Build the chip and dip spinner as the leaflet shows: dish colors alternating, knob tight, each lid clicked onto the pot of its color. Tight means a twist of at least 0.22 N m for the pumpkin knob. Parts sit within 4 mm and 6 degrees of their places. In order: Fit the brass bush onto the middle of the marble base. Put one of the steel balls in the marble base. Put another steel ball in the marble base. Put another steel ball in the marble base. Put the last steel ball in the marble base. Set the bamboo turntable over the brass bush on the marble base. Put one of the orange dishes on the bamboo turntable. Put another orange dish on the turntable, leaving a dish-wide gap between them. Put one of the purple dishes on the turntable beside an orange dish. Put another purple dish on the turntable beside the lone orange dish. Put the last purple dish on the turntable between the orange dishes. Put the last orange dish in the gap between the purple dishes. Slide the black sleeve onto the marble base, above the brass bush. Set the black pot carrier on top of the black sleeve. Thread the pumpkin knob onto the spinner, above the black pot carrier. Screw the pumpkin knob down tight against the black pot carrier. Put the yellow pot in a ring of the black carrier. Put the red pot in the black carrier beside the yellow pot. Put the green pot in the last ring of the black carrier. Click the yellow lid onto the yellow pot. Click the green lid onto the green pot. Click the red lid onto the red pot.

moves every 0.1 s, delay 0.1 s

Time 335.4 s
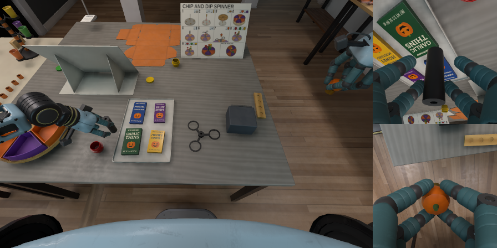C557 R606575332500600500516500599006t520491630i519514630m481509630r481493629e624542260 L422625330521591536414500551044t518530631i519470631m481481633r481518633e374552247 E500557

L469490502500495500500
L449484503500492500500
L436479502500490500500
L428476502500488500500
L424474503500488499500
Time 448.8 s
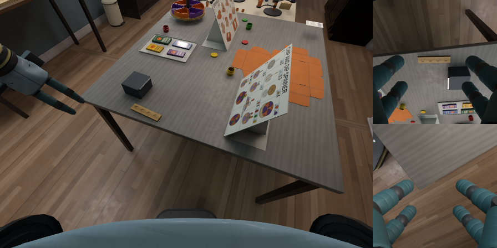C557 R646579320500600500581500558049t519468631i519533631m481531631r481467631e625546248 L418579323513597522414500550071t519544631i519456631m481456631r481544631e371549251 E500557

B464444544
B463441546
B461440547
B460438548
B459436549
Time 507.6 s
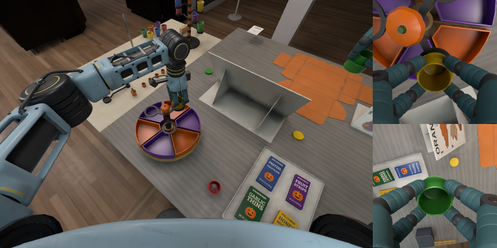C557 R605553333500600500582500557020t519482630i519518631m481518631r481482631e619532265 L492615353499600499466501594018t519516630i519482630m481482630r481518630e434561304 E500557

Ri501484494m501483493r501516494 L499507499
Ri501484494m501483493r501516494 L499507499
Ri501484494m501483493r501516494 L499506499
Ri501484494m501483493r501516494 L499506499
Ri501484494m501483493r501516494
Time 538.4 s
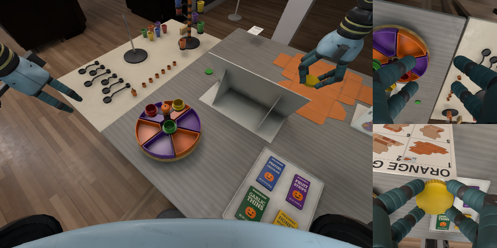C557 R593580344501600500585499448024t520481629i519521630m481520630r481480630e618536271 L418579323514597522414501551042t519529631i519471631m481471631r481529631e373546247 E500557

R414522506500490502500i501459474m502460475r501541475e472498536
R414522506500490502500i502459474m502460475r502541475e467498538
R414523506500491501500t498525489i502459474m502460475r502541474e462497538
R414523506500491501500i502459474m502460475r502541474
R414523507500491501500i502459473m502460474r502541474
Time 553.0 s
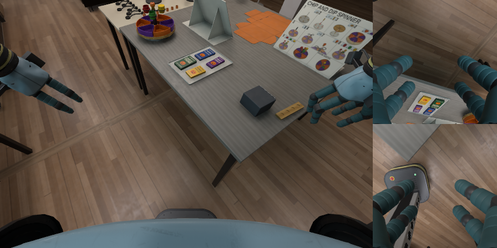C557 R591579309501600500598499483046t519469631i519531631m481531631r481469631e628545246 L418579323513597522413501550052t519534631i519466631m481466631r481534631e374546247 E500557

B499458521
B499453524
B498447527
B498442529
B498438531
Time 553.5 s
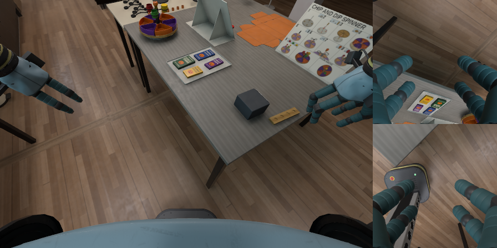C557 R590579309501600499598499483046t519469631i519531631m481531631r481469631e628545246 L418579323513597522413501550052t519534631i519466631m481466631r481534631e374546247 E500557

B499435532
B499432534
B499430535
B499428536
B499427537
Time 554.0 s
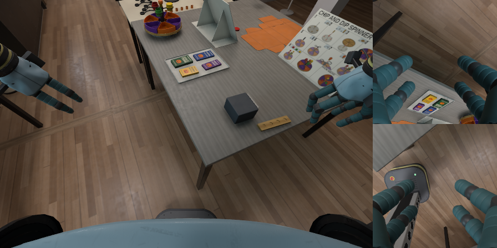C557 R590579309500600500598500483046t519469631i519531631m481531631r481469631e628545246 L417579323513597522413501550052t519534631i519466631m481466631r481534631e373546247 E500557

B499426537
B499426537
B499427536
B499429536
B498432535
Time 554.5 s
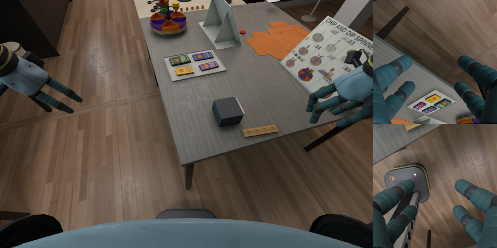C557 R590580310500600500598500483046t519469631i519531631m481531631r481469631e627545246 L417579323513597522413500550052t519534631i519466631m481466631r481534631e373546247 E500557

B498434533
B499437531
B499441530
B499446528
B498450525
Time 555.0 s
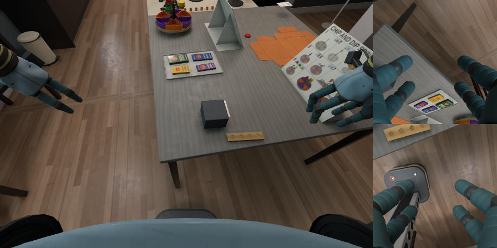C557 R590580309500600500598500483046t519469631i519531631m481531631r481469631e627545246 L417579323513597522413500550052t519534631i519466631m481466631r481534631e373546247 E500557

B499455522
B499461519
B499468516
B499474513
B499481510
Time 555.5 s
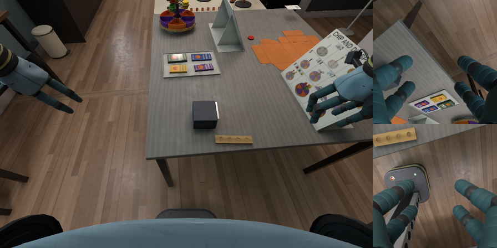C557 R590580309500600500598500483046t519469631i519531631m481531631r481469631e627545246 L417579323513597522413500550052t519534631i519466631m481466631r481534631e372546247 E500557

B499487507
hold
hold
hold
hold
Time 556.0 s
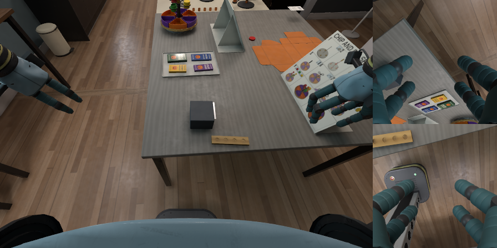C557 R590580309500600500599500483046t519469631i519531631m481531631r481469631e627545246 L417579323513597522413500550052t519534631i519466631m481466631r481534631e373546247 E500557

hold
hold
hold
hold
hold
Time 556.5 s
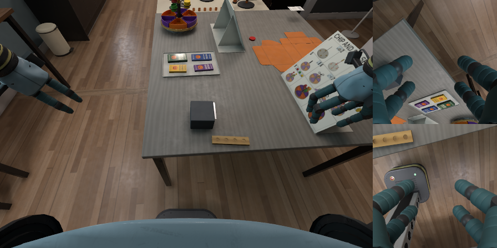C557 R590580309500600500598500483046t519469631i519531631m481531631r481469631e627545246 L417579323513597522413500550052t519534631i519466631m481466631r481534631e373546247 E500557

hold
B500497501
B499492501
B499487502
B498483503
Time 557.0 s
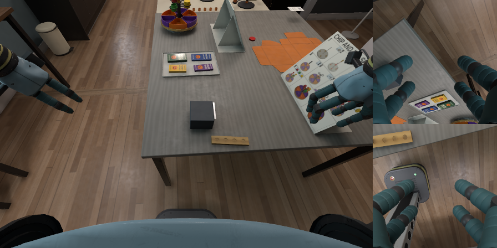C557 R590579309501600500598499483046t519469631i519531631m481531631r481469631e628545246 L418579323514597522413501550052t519534631i519466631m481466631r481534631e374546247 E500557

B498478504
B498473505
B498469506
B497465507
B496460507
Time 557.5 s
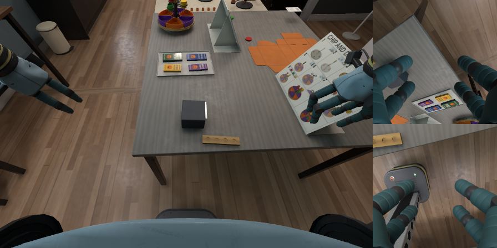C557 R590579309501600500598499483046t519469631i519531631m481531631r481469631e626545246 L418579323513597522413501550052t519534631i519466631m481466631r481534631e372546247 E500557

B496456508
B496453508
B496449509
B496445510
B495442511
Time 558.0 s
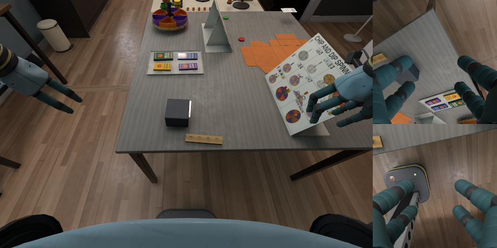C557 R590579309501600500598499483046t519469631i519531631m481531631r481469631e625545246 L418579323513597522413501550052t519534631i519466631m481466631r481534631e371546248 E500557

B495439511
B495437511
B495434512
B494432512
B494429513
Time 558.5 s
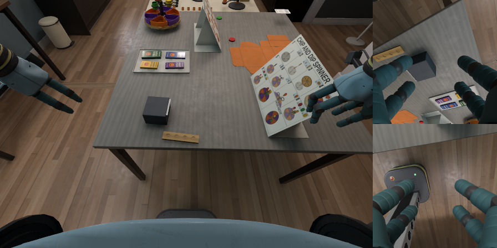C557 R590579309500600500598499483046t519469631i519531631m481531631r481469631e624545246 L417579323513597522413501550052t519534631i519466631m481466631r481534631e370546248 E500557

B495428513
B495427513
B494426513
B494425513
B494424514
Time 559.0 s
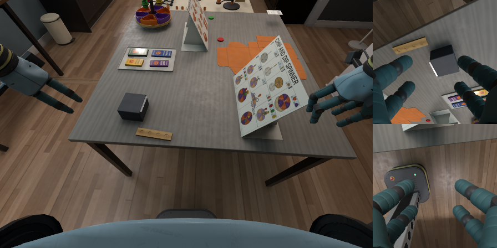C557 R590580309500600500598500483046t519469631i519531631m481531631r481469631e624545246 L417579323513597522413501550052t519534631i519466631m481466631r481534631e370546248 E500557

B494424514
B494424514
B494425513
B494425513
B494426513
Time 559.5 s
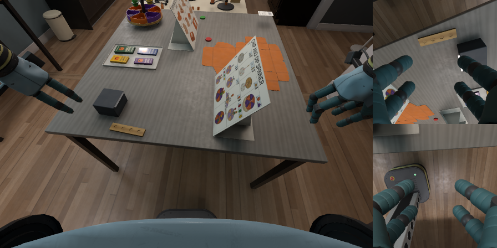C557 R590580309500600500598500483046t519469631i519531631m481531631r481469631e624545246 L417579323513597522413500550052t519534631i519466631m481466631r481534631e369546248 E500557

B495428513
B495430513
B495432513
B494433512
B494436511
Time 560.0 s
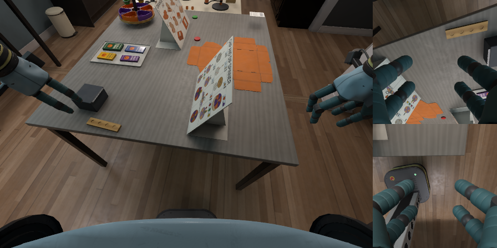C557 R590580309500600500598500483046t519469631i519531631m481531631r481469631e624545246 L417579323513597522413500550052t519534631i519466631m481466631r481534631e370546248 E500557

B495439511
B496442511
B496445510
B496448509
B496452509
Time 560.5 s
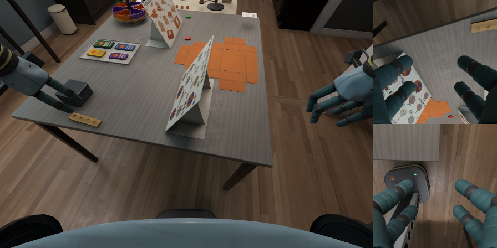C557 R590580309500600500598500483046t519469631i519531631m481531631r481469631e624545246 L417579323513597522413500550052t519534631i519466631m481466631r481534631e370546248 E500557

B496456508
B496460507
B497464506
B497468506
B498473505
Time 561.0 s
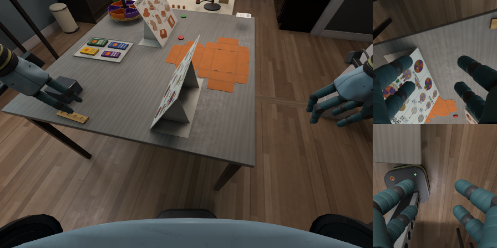C557 R590580309500600500598500483046t519469631i519531631m481531631r481469631e625545246 L417579323513597522413500550052t519534631i519466631m481466631r481534631e371546248 E500557

B498477504
B499482503
B499487503
B499492502
B499496501
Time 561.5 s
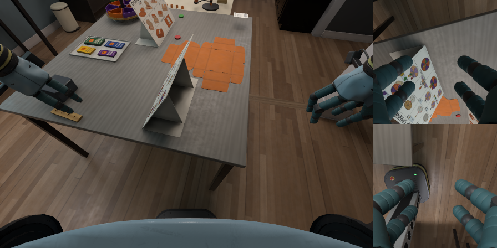C557 R590580309500600500598500483046t519469631i519531631m481531631r481469631e626545246 L417579323513597522413500550052t519534631i519466631m481466631r481534631e372546247 E500557

B499496501
B499491503
B499484506
B498477508
B497470511
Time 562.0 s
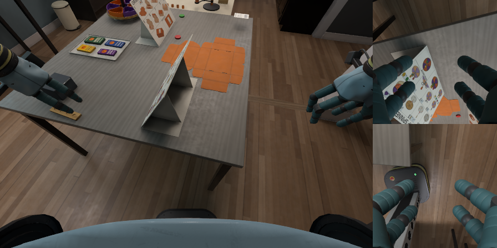C557 R591579309501600500598499483046t519469631i519531631m481531631r481469631e628545246 L418579323514597522413501550052t519534631i519466631m481466631r481534631e373546247 E500557

B496463513
B496457516
B495451517
B495446520
B494441521
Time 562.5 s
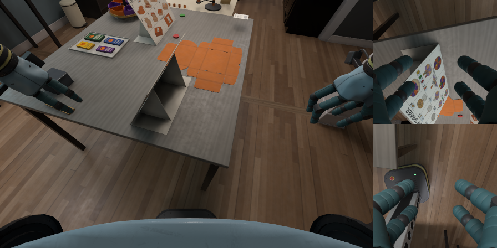C557 R590579309501600500598499483046t519469631i519531631m481531631r481469631e626545245 L418579323513597522413501550052t519534631i519466631m481466631r481534631e371546248 E500557

B494437523
B494434524
B494431525
B494429525
B493428526
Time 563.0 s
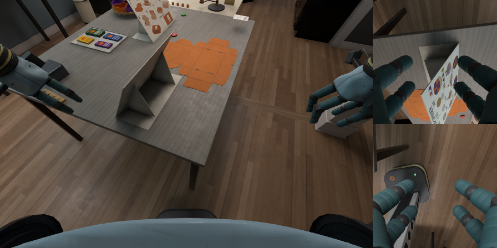C557 R590579309500600500598499483046t519469631i519531631m481531631r481469631e624545245 L417579323513597522413501550052t519534631i519466631m481466631r481534631e370546249 E500557

B493427526
B493427526
B494428526
B494430525
B494433524
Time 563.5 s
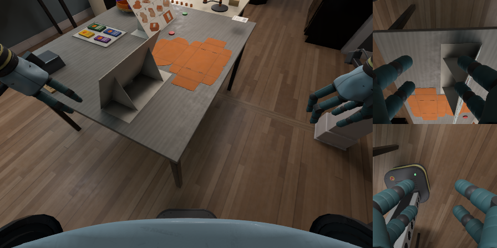C557 R590580309500600500598500483046t519469631i519531631m481531631r481469631e624545246 L417579323513597522413500550052t519534631i519466631m481466631r481534631e370546249 E500557

B494436523
B495440522
B495444521
B495449519
B495454517
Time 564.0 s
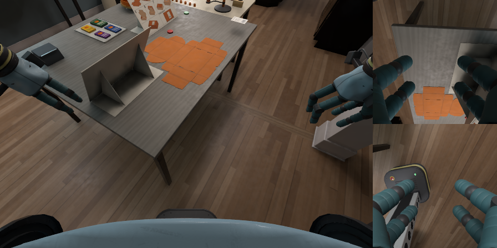C557 R590580309500600500598500483046t519469631i519531631m481531631r481469631e624545246 L417579323513597522413500550052t519534631i519466631m481466631r481534631e370546248 E500557

B496460514
B497467512
B497473509
B498480507
B499488504
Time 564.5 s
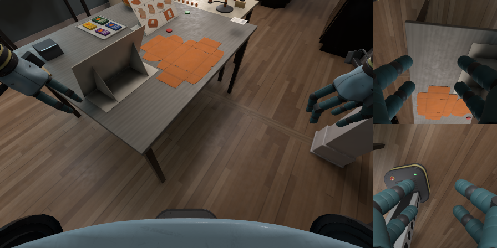C557 R590580309500600500598500483046t519469631i519531631m481531631r481469631e626545246 L417579323513597522413500550052t519534631i519466631m481466631r481534631e371546247 E500557

B500495502
hold
hold
hold
hold
